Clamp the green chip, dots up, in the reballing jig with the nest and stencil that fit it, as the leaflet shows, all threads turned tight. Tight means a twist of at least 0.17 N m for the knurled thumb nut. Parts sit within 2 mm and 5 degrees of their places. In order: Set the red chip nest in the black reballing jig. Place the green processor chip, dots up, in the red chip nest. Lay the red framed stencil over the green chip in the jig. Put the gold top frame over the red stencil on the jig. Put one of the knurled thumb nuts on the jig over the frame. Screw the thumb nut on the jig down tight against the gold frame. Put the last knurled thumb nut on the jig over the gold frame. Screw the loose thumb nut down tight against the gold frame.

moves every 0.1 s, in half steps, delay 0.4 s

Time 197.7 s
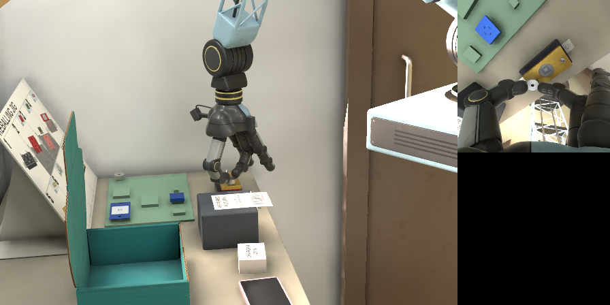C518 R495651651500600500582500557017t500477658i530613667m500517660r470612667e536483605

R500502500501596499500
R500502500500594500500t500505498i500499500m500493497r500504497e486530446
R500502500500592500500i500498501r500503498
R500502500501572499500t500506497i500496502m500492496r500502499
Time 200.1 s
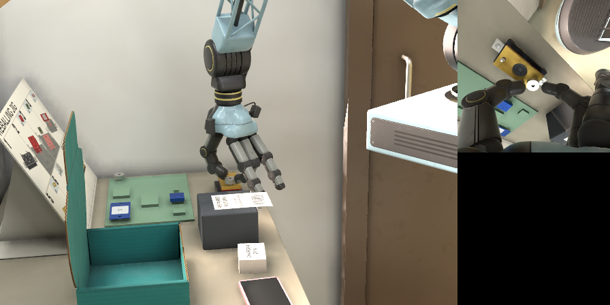C518 R495651651500600500579500438028t500473658i530620661m500524660r470618663e531493586

R500498503500402500500
R501498501500400500500i500501500
R500500503500400500500
R499500501500400500500
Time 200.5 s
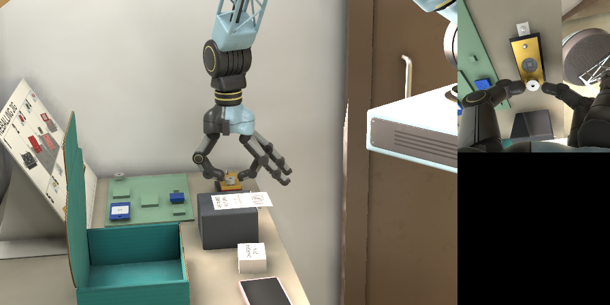C518 R495651651500600500600500505028t500473658i530624657m500524660r470620661e533487596

R499500501500398500500
R500498500500398500500
R500498500497398500500
R500500500497396500500
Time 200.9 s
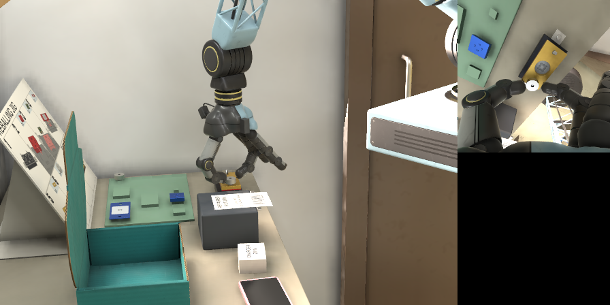C518 R495651651500600500569500572028t500473658i530625657m500524660r470623658e536483607

R499500501500396500500
R500500500500396500500
R499500499500396500500
R499500501500398500500
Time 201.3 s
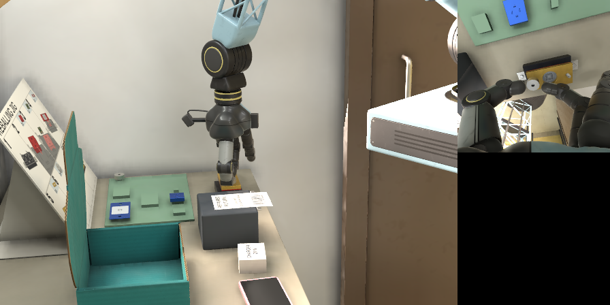C518 R495651651500600500498500600028t500473658i530625657m500524660r470623658e539479619

R499500499499398499500
R500500497497396500500
R500500500499396501500
R501498501500398500500e513500541
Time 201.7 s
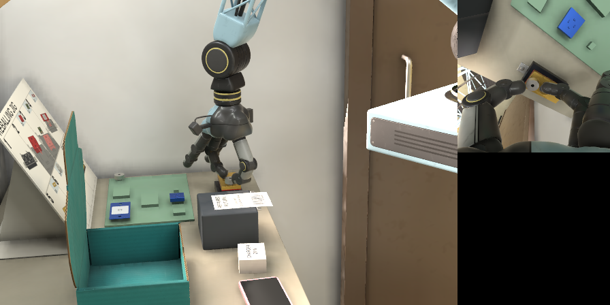C518 R494651651500600501428499569028t500473658i530625657m500524660r470623658e542478629

R500498497500398500500
R500500497500396500500
R503502500499398499500
R503502500499428499500
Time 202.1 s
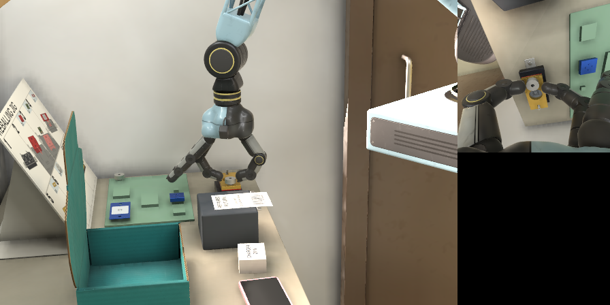C518 R494651651499600500400499497028t500473658i530625657m500524660r470623658e545478639

R500500500500470500500
hold
hold
Rt500501500m500499500r500501499
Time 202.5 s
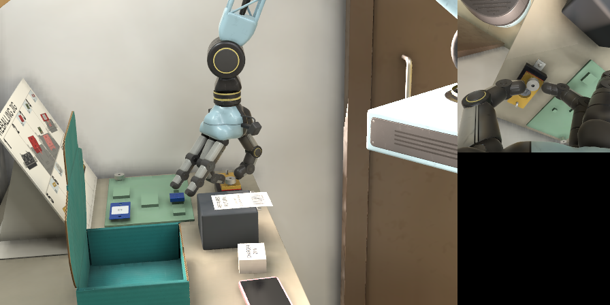C518 R494651651500600500425500433028t500473658i530625657m500524660r470623658e547479648

Rt500504500m500496500
Rt500505500m500495500
Rm500495500r500502498
Rt500504500m500495500
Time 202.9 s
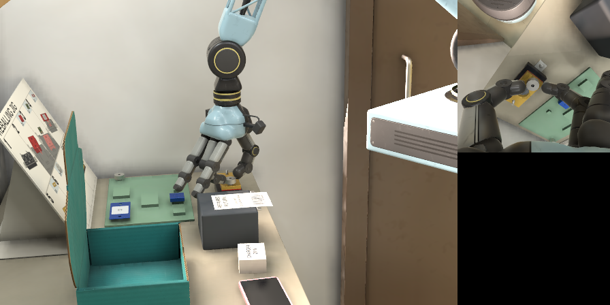C518 R494651651500600500427500432028t500474658i530625657m500524660r470623658e547479648

Rt500498500m500495500
Rt500500498m500497498r500502498
Rt500502498i500497503m500496497r500499500
Rt500504498i500495504m500495497r500498501
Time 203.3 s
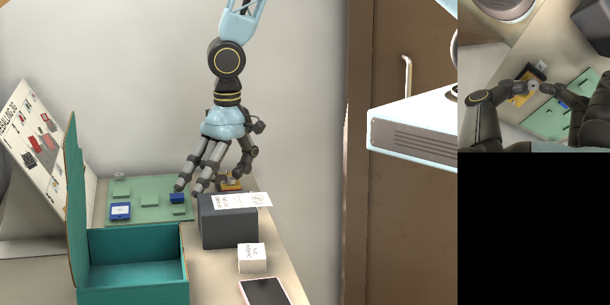C518 R494651651500600500427500432018t500477659i530625657m500518661r470622660e547479648

R501500501500532500500i500495504r500499501
R499502501500574500500i500496503m500496499r500501499
R499502501500598500500i500494504
R500500503500604500500i500494505
R500500503500606500500i500495504r500497502
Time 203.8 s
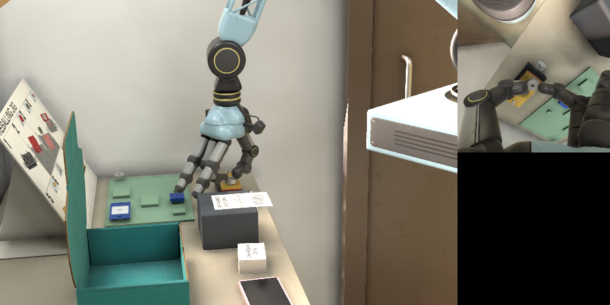C518 R494651651500600500425500434017t500477658i530621660m500517659r470616664e547479647

R501502501500606500500
R501502501500604500500r500495503
R501500501500604500500
R501500501500604500500e484504442
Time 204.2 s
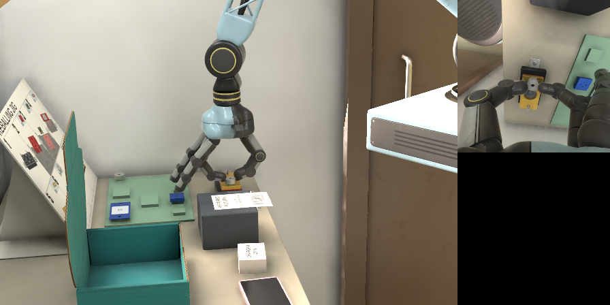C518 R494651651500600500400500500017t500477658i530615665m500517660r470618663e544478638

R501502501501604499500
R501502501501604499500
R501500501501602501500
R501500501501602501500
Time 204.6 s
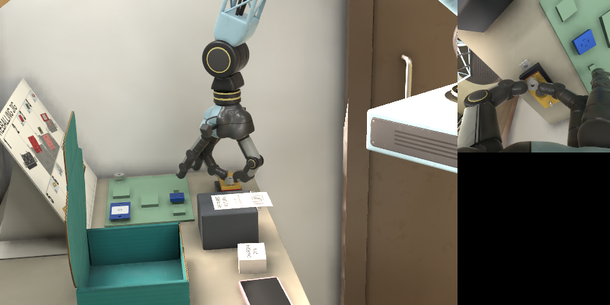C518 R494651651499600499438500578017t500477658i530613666m500517660r470612666e542478628

R503502500501604499500
R501502499501604499500
R501500499500604500500
R500500500500604500500
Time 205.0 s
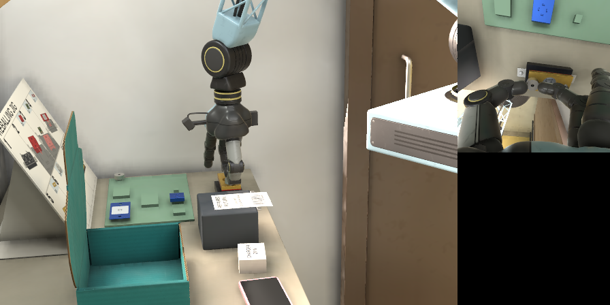C518 R495651651499600500501500600017t500477658i530613666m500517660r470612666e539480617

R500502500500604500500
R500502500501602499500t500504499i500499500m500495498r500499501
R501502499501600499500t500505498i500498501m500494497r500497502
R501502499500598500500i500496502m500493497r500495503
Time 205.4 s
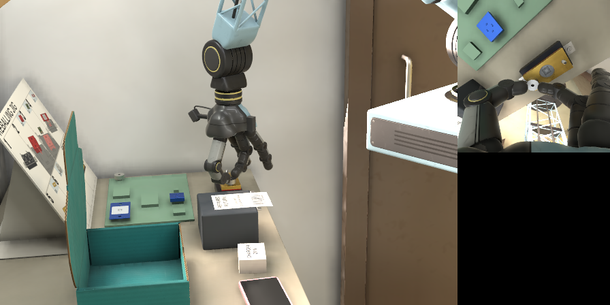C518 R495651651499600500572501569017t500477658i530613666m500517660r470612666e536483605

R500502500500596500500t500506498i500495503m500492496r500495504
R500502500500592500500i500494504m500491496r500495504
R500502500501590499500t500506497i500494504m500490495r500494503
R500502500500582500500t500507497i500494504m500489495r500496502
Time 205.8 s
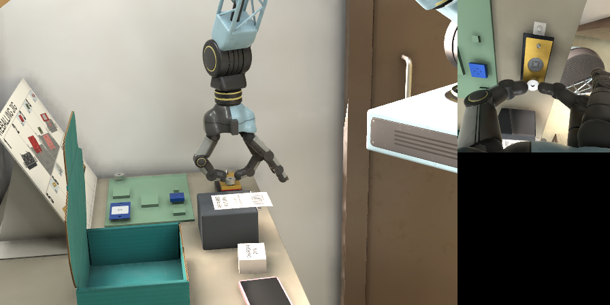C518 R495651651500600500600500499017t500478658i530611667m500518660r470611667e533488593

R500502500500548500500i500494503m500488494r500496502
R500502500500516500500i500495502m500487494r500494503e496510484
Rt500507496i500496502r500493503
Ri500496502
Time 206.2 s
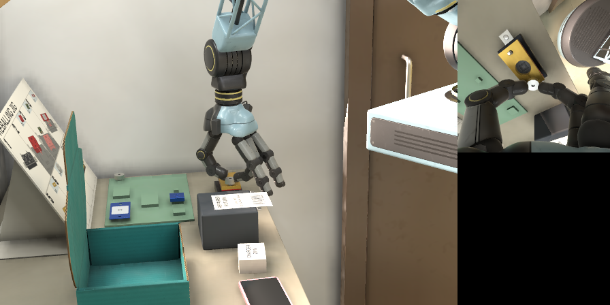C518 R495651651500600500576500435017t500478658i530604672m500518660r470604672e531493584

Rt500505498i500498501m500491496r500498501
Rt500502499i500501500m500497499r500502499
Rt500499500i500502499m500501500r500503499
hold
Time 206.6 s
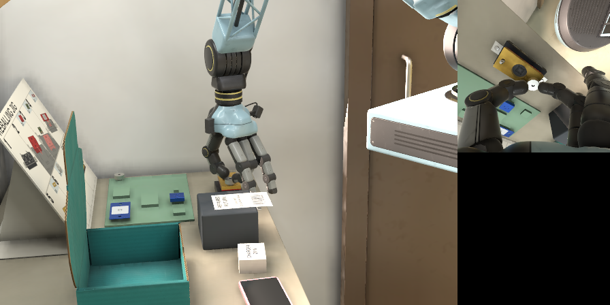C518 R495651650499600500566500425017t500478658i530599675m500518660r470597675e530495582

Rt500498500m500501500
Rt500498500m500502500
Rt500496500m500504500
Rt500496500m500506500
Rt500497500i500510494r500510495
Rt500499500i500516490m500502500r500516490
R501498501500492500500i500519488r500516489
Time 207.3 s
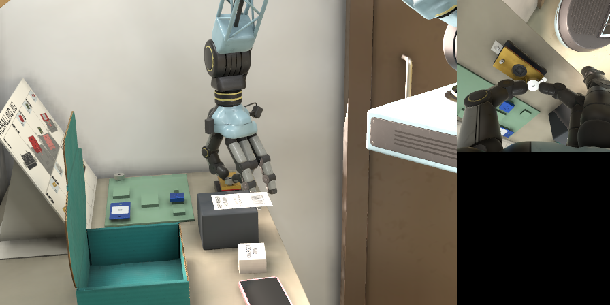C518 R495651650499600500567500425021t500476658i530599674m500520660r470599674e530495582

R501498501500458500500i500516489r500514490
R501498501500424500500i500510492r500510492
R501498501500410500500i500505495r500507495
R501498501500406500500i500503497
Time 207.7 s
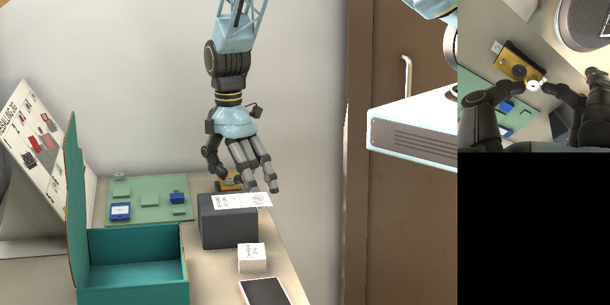C518 R495651650500600500567500426028t500473658i530610668m500524660r470611668e530494582

R501500501500404500500r500505496
R500500503500402500500
R499498501500402500500r500502498
R500498500500402500500e510482544
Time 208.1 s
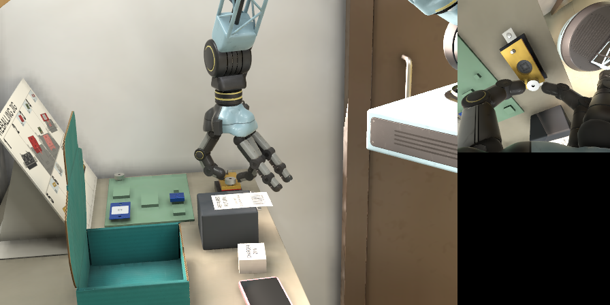C518 R495651651500600500596500472028t500473658i530623658m500524660r470621660e533489592

R500500500500400500500
R500500500500398500500
R500500503500398500500
R499498501500398500500
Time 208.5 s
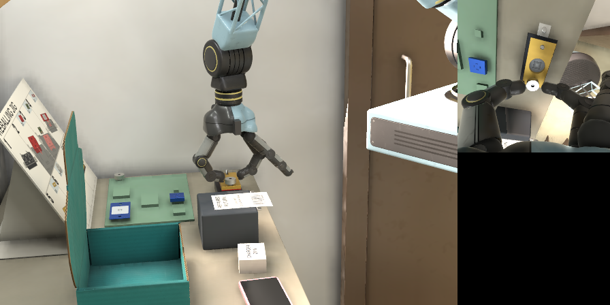C518 R495651651499600500590500544028t500473658i530625657m500524660r470625657e535484603

R499500501499396499500
R499500501499396499500
R500500500500398500500
R500500497499398501500
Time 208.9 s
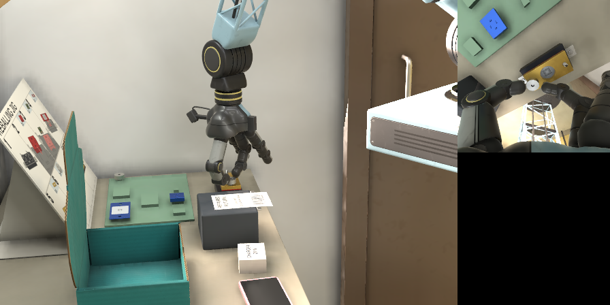C518 R495651651499600500533500594028t500473658i530625657m500524660r470625657e538480614

R499502499499416501500
R499502501500458500500
R500500500500490500500
hold
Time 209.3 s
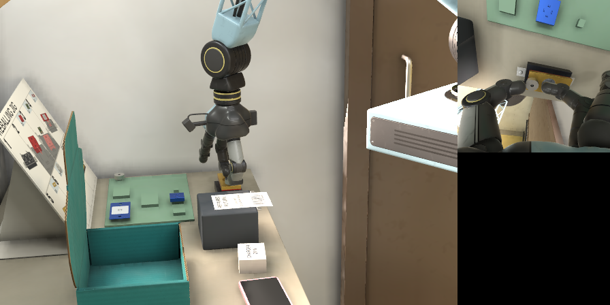C518 R494651651500600501457499590028t500473658i530625657m500524660r470625657e541479625

hold
hold
Rt500502500m500499500
Rt500505500m500495500
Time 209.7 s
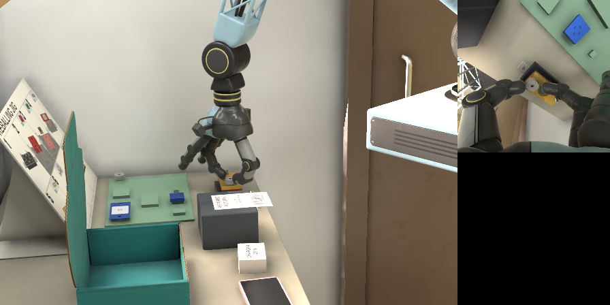C518 R494651651499600500432499574028t500473658i530625657m500524660r470625657e541478628

hold
Rt500504500m500495500
Rt500498500m500495500
Rm500495500
